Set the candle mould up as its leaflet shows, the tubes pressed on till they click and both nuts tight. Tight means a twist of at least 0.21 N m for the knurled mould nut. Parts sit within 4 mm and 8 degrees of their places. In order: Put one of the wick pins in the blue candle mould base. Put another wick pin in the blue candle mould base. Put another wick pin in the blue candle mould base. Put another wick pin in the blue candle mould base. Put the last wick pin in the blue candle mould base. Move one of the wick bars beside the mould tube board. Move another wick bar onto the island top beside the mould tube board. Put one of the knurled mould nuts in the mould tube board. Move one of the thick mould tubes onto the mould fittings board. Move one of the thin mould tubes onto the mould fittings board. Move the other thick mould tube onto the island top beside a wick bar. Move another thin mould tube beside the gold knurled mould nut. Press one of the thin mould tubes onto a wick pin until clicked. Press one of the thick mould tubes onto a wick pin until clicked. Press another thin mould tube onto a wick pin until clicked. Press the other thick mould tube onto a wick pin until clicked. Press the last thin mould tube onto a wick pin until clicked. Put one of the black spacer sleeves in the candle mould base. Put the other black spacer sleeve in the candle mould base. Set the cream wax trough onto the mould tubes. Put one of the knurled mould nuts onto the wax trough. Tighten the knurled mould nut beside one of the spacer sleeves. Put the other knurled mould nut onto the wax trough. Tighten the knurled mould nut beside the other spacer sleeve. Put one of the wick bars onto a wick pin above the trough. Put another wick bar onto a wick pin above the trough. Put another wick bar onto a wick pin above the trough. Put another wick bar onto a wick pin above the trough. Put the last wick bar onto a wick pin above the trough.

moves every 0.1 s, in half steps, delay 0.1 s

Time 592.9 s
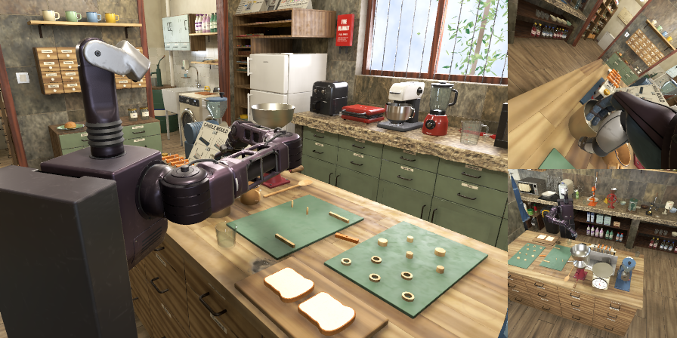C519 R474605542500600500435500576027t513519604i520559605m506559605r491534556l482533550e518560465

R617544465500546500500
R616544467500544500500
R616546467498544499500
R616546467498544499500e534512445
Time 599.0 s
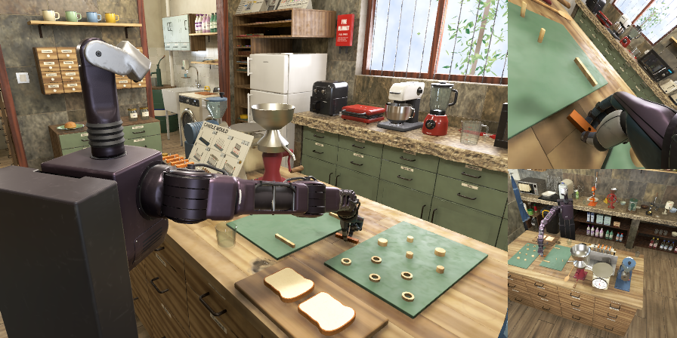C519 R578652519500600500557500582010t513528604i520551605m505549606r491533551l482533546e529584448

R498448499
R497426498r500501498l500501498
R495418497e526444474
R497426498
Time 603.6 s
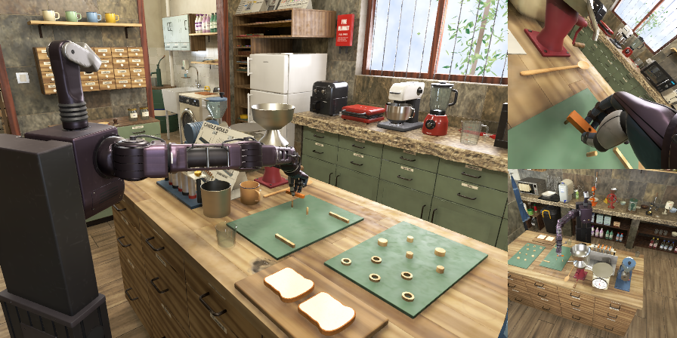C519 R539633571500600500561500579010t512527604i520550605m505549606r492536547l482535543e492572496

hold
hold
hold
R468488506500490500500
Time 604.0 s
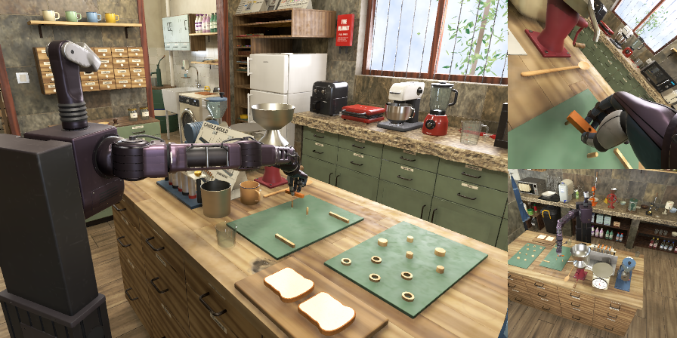C519 R538632572500600500561500580010t512527604i520550605m505549606r492536547l482535543e492572496

R436478517500478500500
R403466526500466500500
R383458531500460500500
R374456535500456500500e504474494
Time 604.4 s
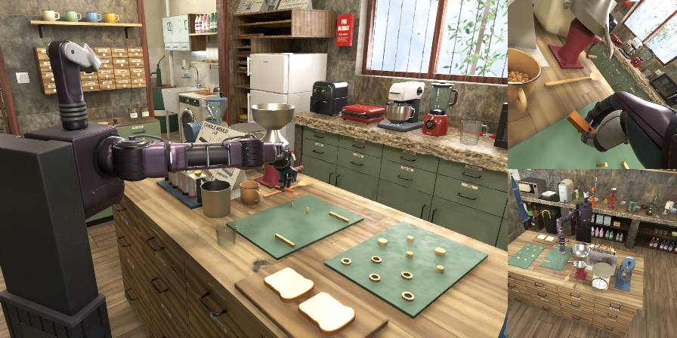C519 R526628575500600500547500588010t512527604i520550605m505549606r492536547l482535543e493569493

R368454537500456500500e500474506
R368456537500454500500e494476513
R367454538501454502500e492482523
R367456538499454503500e487480531
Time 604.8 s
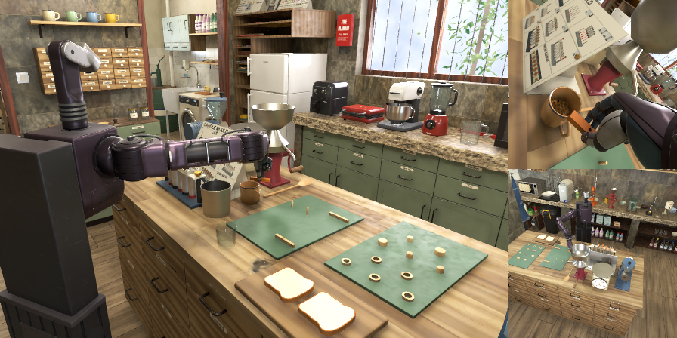C519 R501620583501600500519499598010t512527604i520550605m505549606r492536547l482535543e494564493

R368454537498454501500
R368454537500454500500t501510497
R368456537500454500500
R370456534500454500500
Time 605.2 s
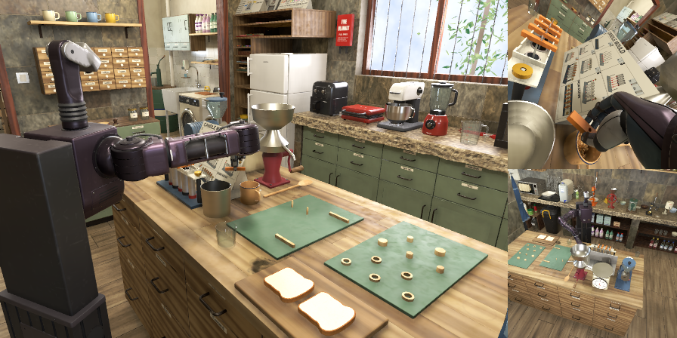C519 R476611590500600500489500599010t512527604i520550605m505549606r492536547l482535543e490560500

R368456535500454500500e462480560
R370456536501456502500
R372458536501456502500
R378476533500458500500
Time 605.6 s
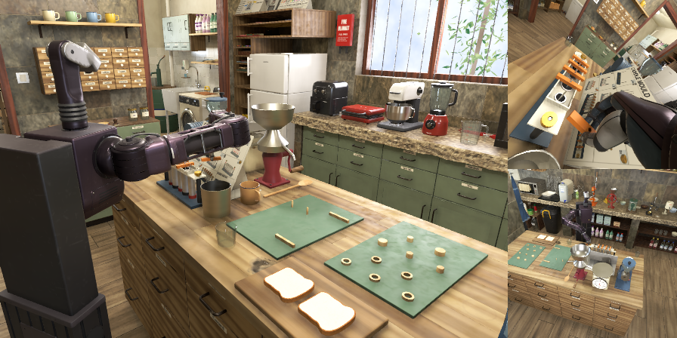C519 R452603598500600500460500591010t512527604i520550605m505549606r492536547l482535543e483557512

R390498531500462500500
R425526521500474500500
R462542508e480520521
R489534500
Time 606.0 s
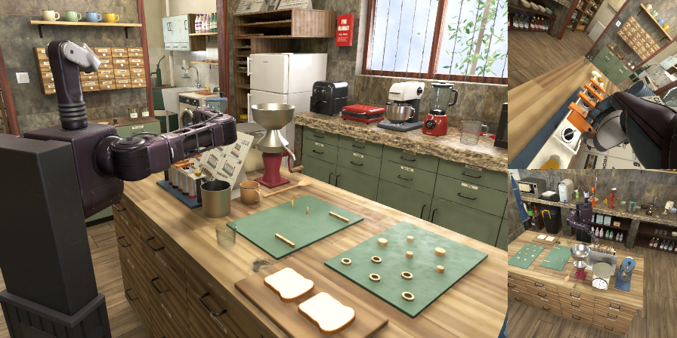C519 R433604603500600500440500580010t512527604i520550605m505549606r492536547l482535543e473559523

R497516497
R497502499
R497502499500498500500
hold
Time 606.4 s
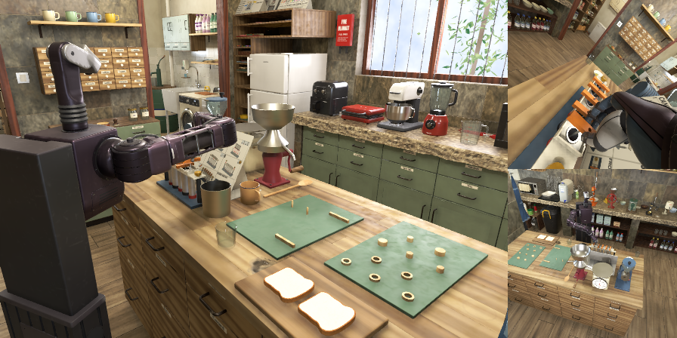C519 R433608603500600500440500580010t512527604i520550605m505549606r492536547l482535543e473561524

R497500499500500500500
Ri499495498
R497498499
hold
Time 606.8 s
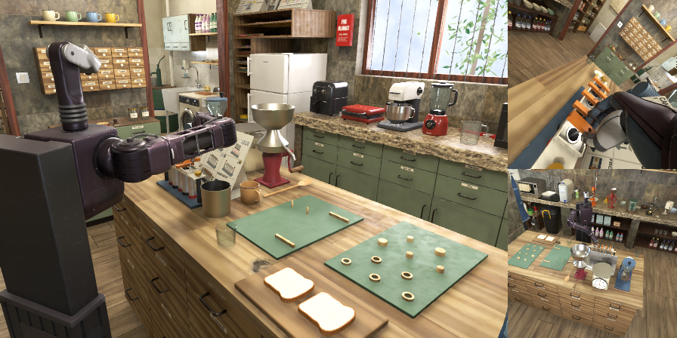C519 R433608603500600500440500580010t512527604i520550605m505549606r492536547l482535543e473561524

hold
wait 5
R493504498501496497500
R489508500502492495500
R489506500502492495500
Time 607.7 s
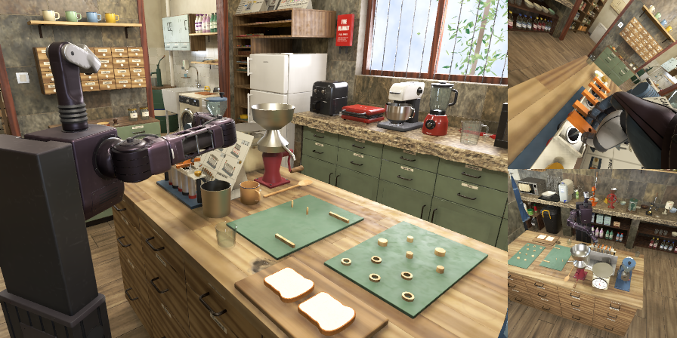C519 R433608603501600500439500579010t512527604i520550605m505549606r492536547l482535543e473561524

R491502499
R495500498502498499500
hold
hold
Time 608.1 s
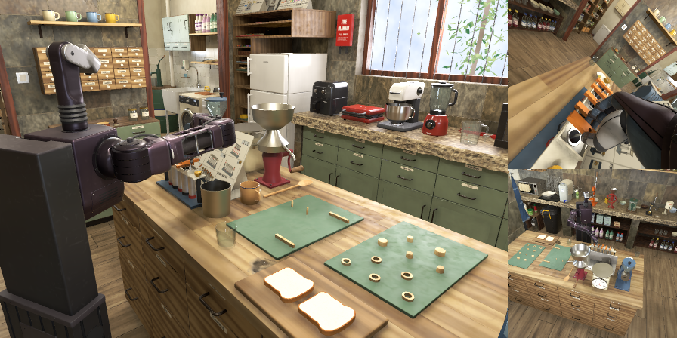C519 R432609603503600502436500577010t512527604i520550605m505549606r492536547l482535543e472562525

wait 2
R496502500
R496506501
R498508501501500497500
R497510499
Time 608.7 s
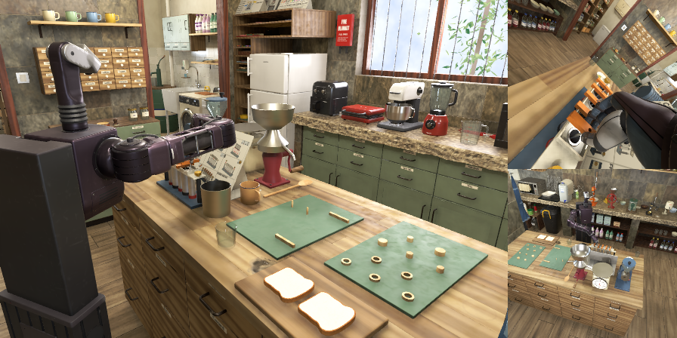C519 R432610603502600502436500577010t512527604i520550605m505549606r492536547l482535543e472562525

R497510499
R497510499
R497510499
R497510499
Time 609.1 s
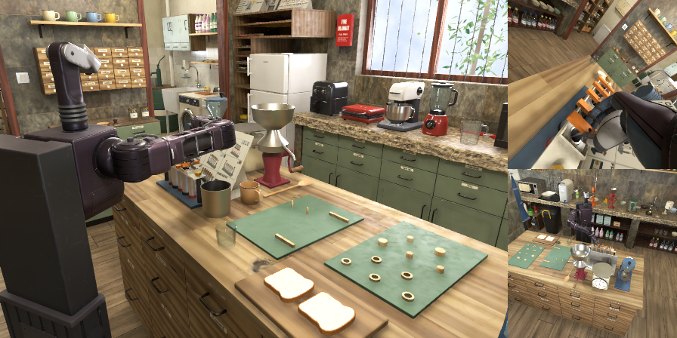C519 R432612604503600502436500577010t512527604i520550605m505549606r492536547l482535543e472563525

R497510499
R497510499
R497508499
hold
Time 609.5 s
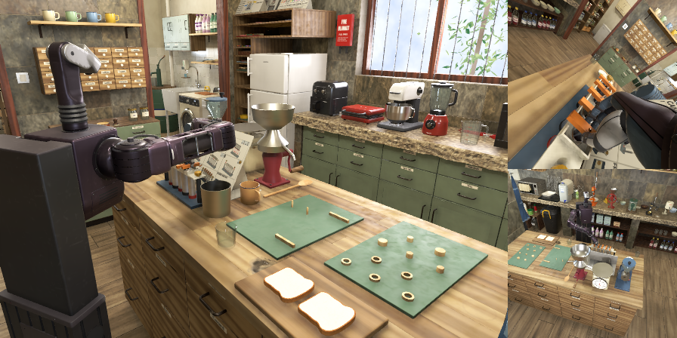C519 R432614604503600502436501577010t512527604i520550605m505549606r492536547l482535543e472564525

hold
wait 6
R495500498
R495502498
R495504498
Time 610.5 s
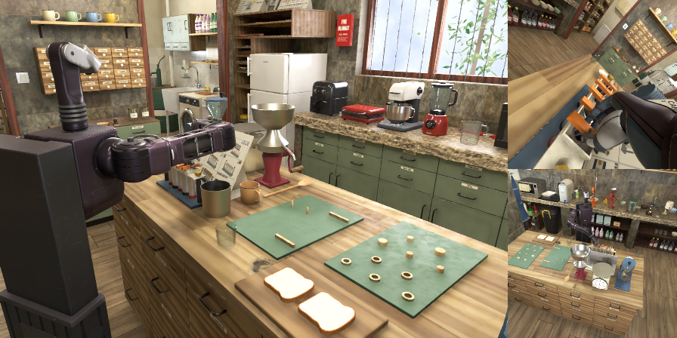C519 R432615603503600502436500577010t512527604i520550605m505549606r492536547l482535543e472565525

R497504497
R497506497
R497508499
R497508499
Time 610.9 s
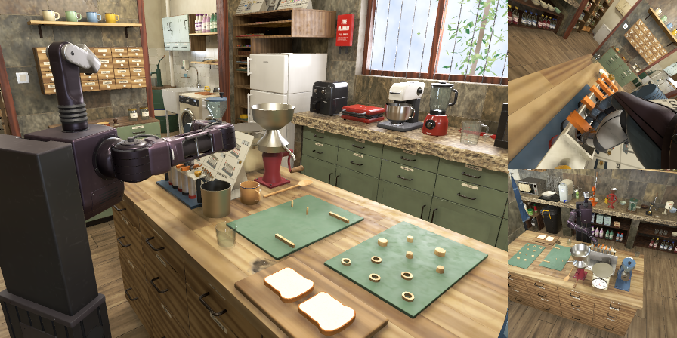C519 R432616603503600502436500577010t512527604i520550605m505549606r492536547l482535543e472565525

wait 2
Rt500508498i499497499m500495498
Rt500503499i500499499m500498499
Rt500499500i500501500m500501500
Rt500497500i500503500m500503500
Rt500496500i500504500m500504500
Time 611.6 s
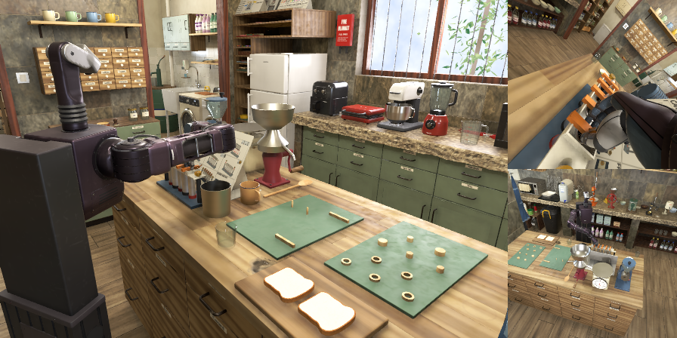C519 R432617603503600502436500577011t512526604i520550604m505549606r492536547l482535543e472566525

hold
Rt500499500m500504500r500499502l500499502
Rr500499504l501498502
hold
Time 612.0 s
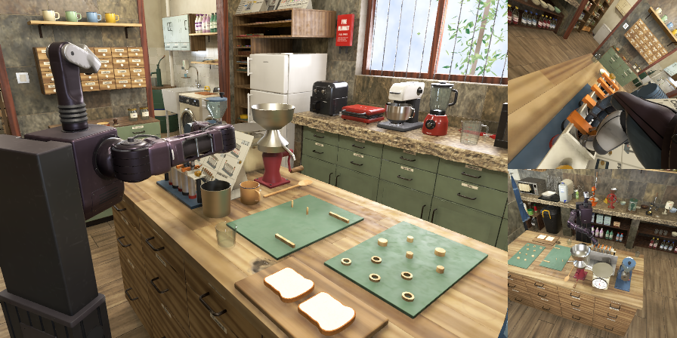C519 R432617603503600502436501577018t512523604i520554604m505554606r492536548l482534543e472566525

R497496499l500500501
R497492499
R497468499i500501501r500499501l500500502
R496440495498500501500r500499502l500500503
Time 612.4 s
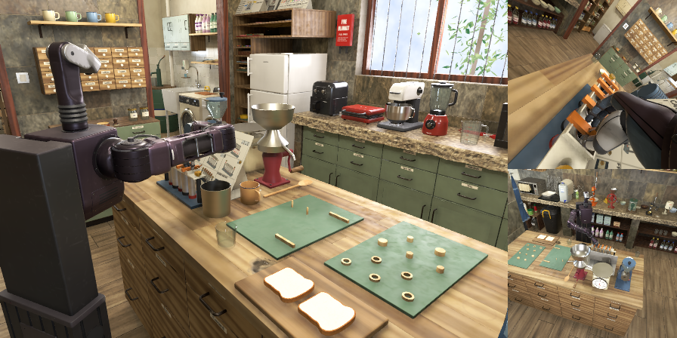C519 R432616603503600502436500577019t512523604i520554604m505556606r492535551l482533545e472566525

R495414472r500499503e518448480
R492404441499500503500t501500500r500500502l500500503e536438460
R493410410497500503500m501500500r500500502
R490430394496500506500
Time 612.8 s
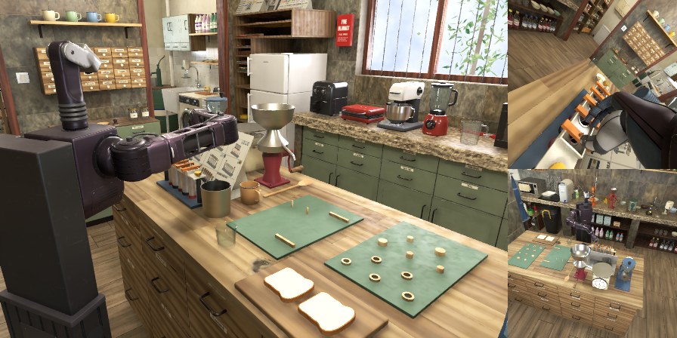C519 R431602599503600502436500577020t512523604i520555605m505556606r492534554l482533548e475557521

R491448402r500500501
R492462426497500503500
R494480457
hold
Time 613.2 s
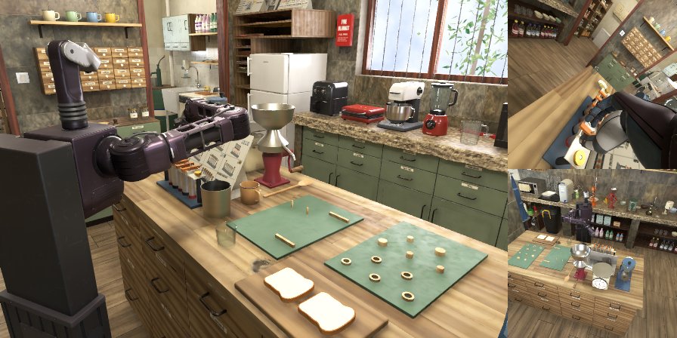C519 R430591581500600501436499577020t513523605i520555605m506556606r492534555l482533550e484551510

hold
hold
hold
hold
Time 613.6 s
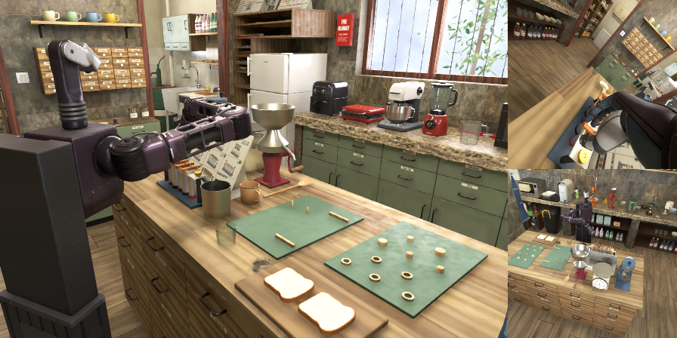C519 R430590579500600500436500577020t513523605i520555605m506556606r492534555l482533550e485550508

hold
R496498500
hold
hold
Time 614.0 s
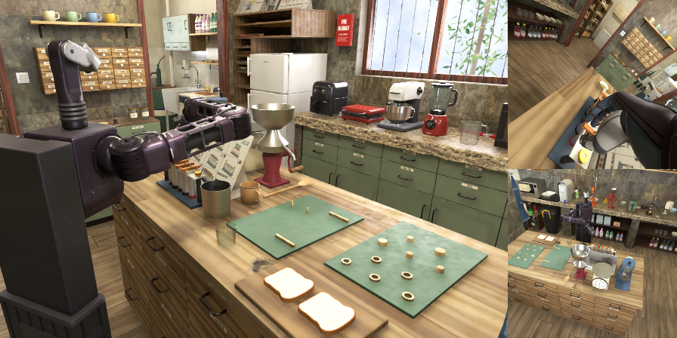C519 R430590579500600500436500577020t513523605i520555605m506556606r492534555l482533550e485550508

hold
hold
hold
hold
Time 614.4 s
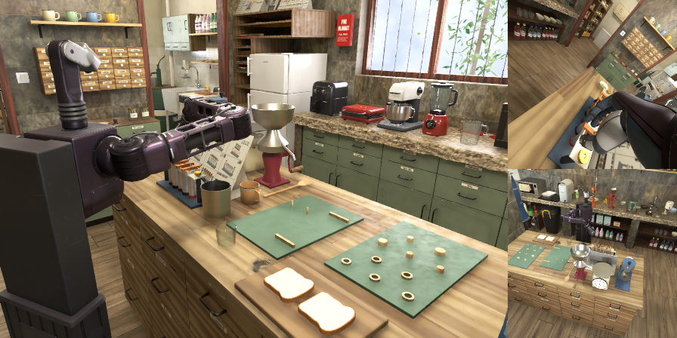C519 R429590579499600500436500577020t513523605i520555605m506556606r492534555l482533550e485550508

done
